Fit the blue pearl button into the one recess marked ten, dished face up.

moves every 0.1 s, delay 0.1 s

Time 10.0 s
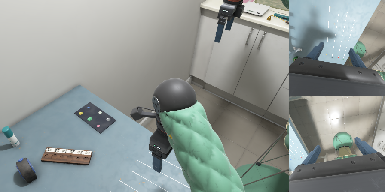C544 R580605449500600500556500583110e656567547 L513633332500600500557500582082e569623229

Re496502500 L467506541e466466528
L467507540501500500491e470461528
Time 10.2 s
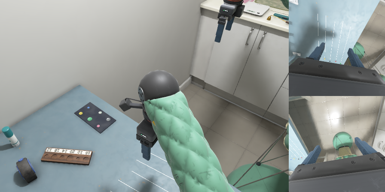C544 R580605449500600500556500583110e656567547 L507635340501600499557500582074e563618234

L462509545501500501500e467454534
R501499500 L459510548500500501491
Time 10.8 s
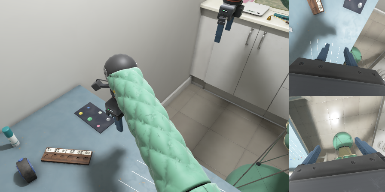C544 R579605448500600500556500583110e656567547 L483642367500600499557500582047e544593257

L468511539e474473548
L467512540501500501492e475473552
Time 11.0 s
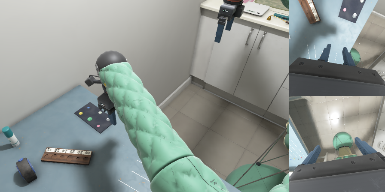C544 R580605448500600500557500583110e656567547 L476645375500600499557500582038e540586266

L467514541e476474556
L468514540501500501491e477480557
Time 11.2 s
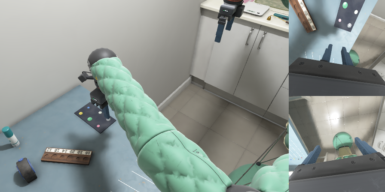C544 R580605449500600500557500582110e656567547 L468648383500600500556500583030e535580276

L468516540e477485560
L469517539e480485562
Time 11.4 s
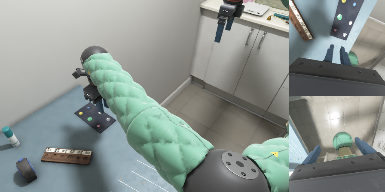C544 R580605449500600500557500583110e656567547 L461651392500600500556500583021e531576287

L469519539e480492564
L470520538e479506560
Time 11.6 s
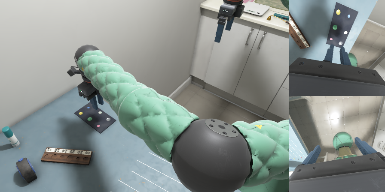C544 R580605448500600500556500583110e656567547 L453656400500600500556500583021e528573300

R502498500 L473523534500500500500
L476524531
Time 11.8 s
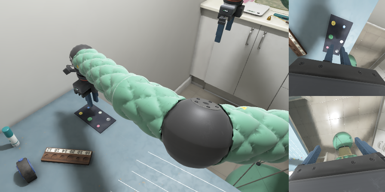C544 R580605449500600500557500582110e656566547 L447660407500600500556500583021e524575310

L482523524
L488521518
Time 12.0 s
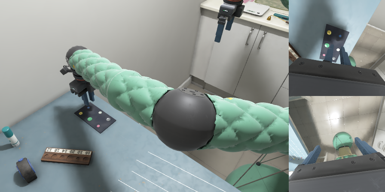C544 R580605449500600500556500583110e656566547 L442666413501600499556500583021e522578318

L493517511
L497513506
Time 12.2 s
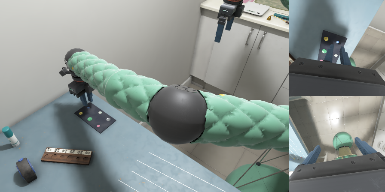C544 R580605448500600500557500582110e656566547 L440670415500600500556500583021e520580321

L500509503
L501505502
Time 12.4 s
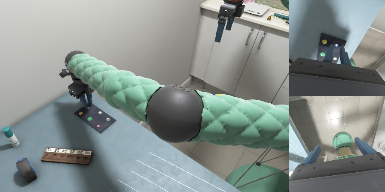C544 R580605448500600500557500582110e656566547 L440672416500600500556500583021e520581322

L501501501
hold
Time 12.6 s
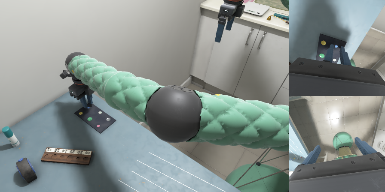C544 R580605448500600500557500582110e656566547 L440673416500600500556500583021e520582323

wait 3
L502497500
L503496499
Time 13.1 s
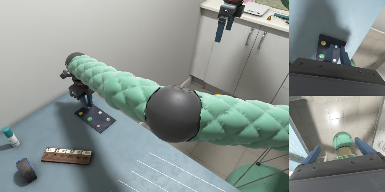C544 R580605448500600500557500583110e656566547 L440673416500600500556500583021e520582323

hold
L502497500
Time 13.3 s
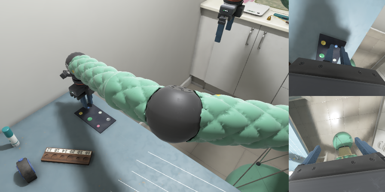C544 R580605448500600500556500583110e656566547 L440673416500600500556500583021e520581322

hold
hold
hold
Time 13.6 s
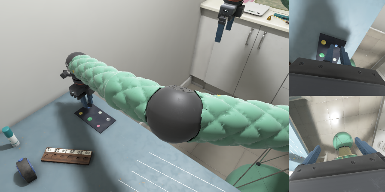C544 R580605448500600500556500583110e656566547 L440673416500600500556500583021e520581322

L501499499
L501501499
L501503499
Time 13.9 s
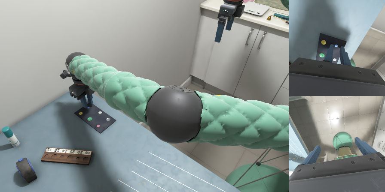C544 R580605448500600500557500583110e656566547 L440673416500600500556500583021e520581322

L502504499
L502504499
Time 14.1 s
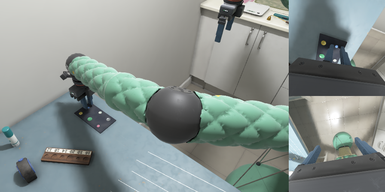C544 R580605448500600500556500583110e656566547 L440675415500600500556500583021e520582322

L501504499
L501503500
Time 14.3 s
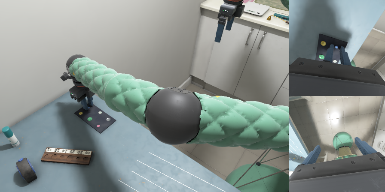C544 R580605448500600500557500583110e656566547 L440676415500600500556500583021e519583322

L502502500
L502502500
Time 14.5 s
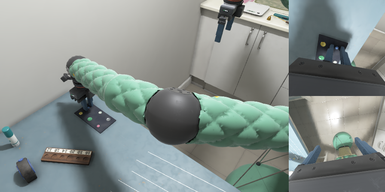C544 R580605448500600500556500583110e656566547 L440677415500600500556500583021e519583322

L501502500
L502498500
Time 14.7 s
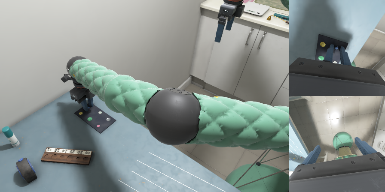C544 R580605448500600500556500583110e656566547 L440677415500600500556500583021e519583322

hold
L501498500
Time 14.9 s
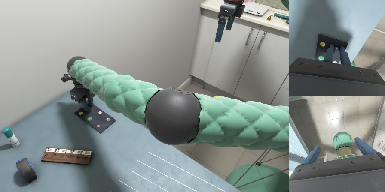C544 R580605448500600500556500583110e656566547 L440677415500600500556500583021e519583322

hold
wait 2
L501498500500500500497
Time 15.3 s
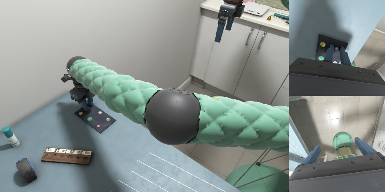C544 R580605448500600500557500583110e656566547 L440677415500600500556500583021e519583322

hold
hold
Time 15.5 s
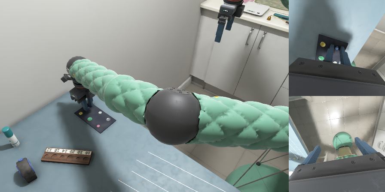C544 R580605448500600500557500583110e656566547 L440677415500600500556500583018e519583322

L502498500500500500497
hold
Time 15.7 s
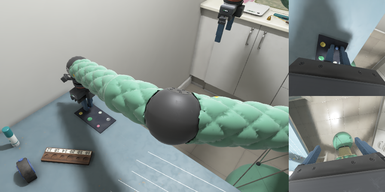C544 R580605448500600500556500583110e656566547 L440677415500600500556500583016e519583322

L501498500500500501497
hold
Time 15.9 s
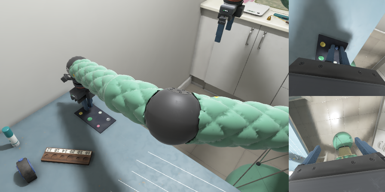C544 R580605448500600500556500583110e656566547 L440677415500600500556500583013e519583322

L502498500500500500497
L502498500
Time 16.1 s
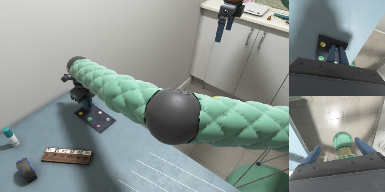C544 R580605448500600500557500583110e656566547 L440677415500600500556500583010e519583322

L501498500500500500497
hold
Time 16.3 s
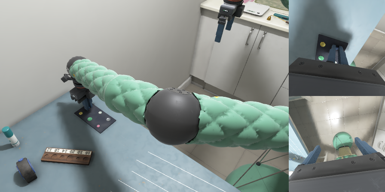C544 R580605448500600500557500583110e656566547 L440677415500600500556500583009e519583322

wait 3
L502494499
L502489497
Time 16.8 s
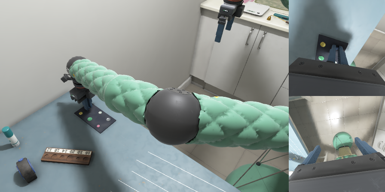C544 R580605448500600500556500583110e656566547 L440677415500600500556500583009e519583322

L502483490
L502480482
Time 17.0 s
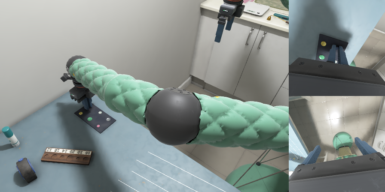C544 R580605448500600500556500583110e656566547 L440675414500600500556500583009e520581320

L502480471
L503483463
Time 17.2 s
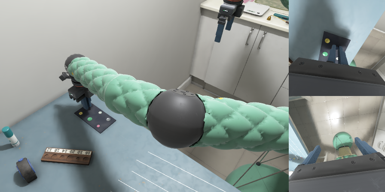C544 R580605448500600500556500583110e656566547 L440671410500600500556500583009e522580314

L504486455
L504489451e509497470
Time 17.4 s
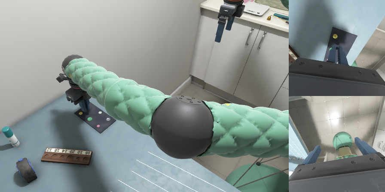C544 R580605448500600500557500582110e656566547 L441668401500600500556500583009e524579306

L503492447e511494471
L504494449e510499472
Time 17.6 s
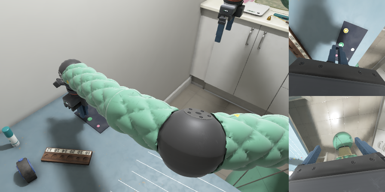C544 R580605448500600500557500582110e656566547 L441666390500600500556500583009e527577298

L504496448
L504498448
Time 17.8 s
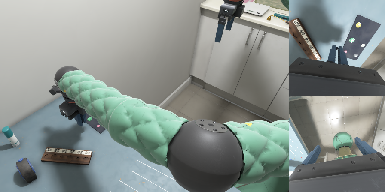C544 R580605448500600500557500582110e656567547 L442665379500600500556500583009e530577289

L503501451
L503502458
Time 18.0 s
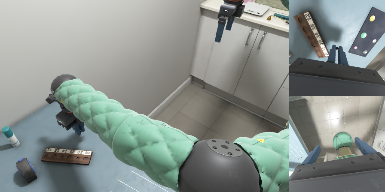C544 R580605448500600500556500583110e656567547 L442665367500600500556500583009e534579280

L503502467
L503503474
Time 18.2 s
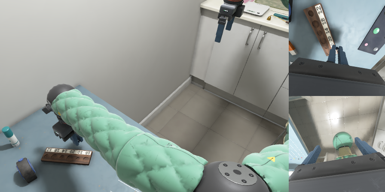C544 R580605448500600500557500583110e656567547 L443666359500600500556500583009e536581275

L502504481
L502504487
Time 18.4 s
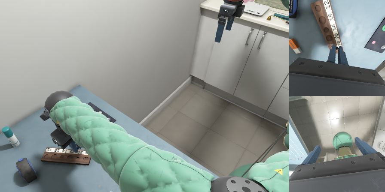C544 R580605448500600500556500583110e656567547 L443668354500600500556500583009e537583272

L502502494
L502501498
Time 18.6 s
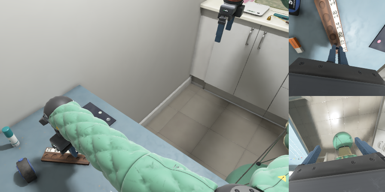C544 R580605448500600500556500583110e656567547 L443669351500600500556500583009e538584270

hold
L501498500
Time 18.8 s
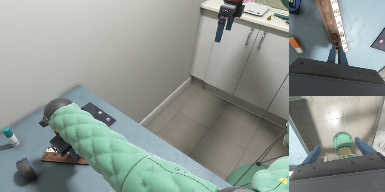C544 R580605448500600500556500583110e656567547 L443669351500600500556500583009e538584270

hold
hold
L502498500
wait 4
L502502500
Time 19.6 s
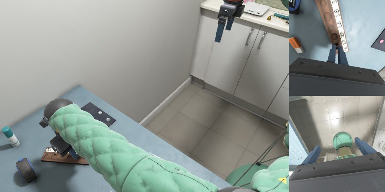C544 R580605448500600500557500582110e656567547 L443669351500600500556500583009e538584270

L502506500
L501508500
